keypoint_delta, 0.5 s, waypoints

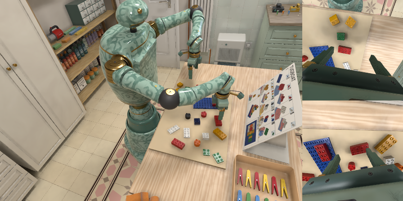R 279 764 679, 1 100 0, -11 0 -99, 80. L 191 702 989, 0 100 0, 46 0 89, 110. Base. Camera 834, -9 68 73, 99 13 0

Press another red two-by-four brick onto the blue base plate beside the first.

R495510477498501500500501500 L500500500 B500500500
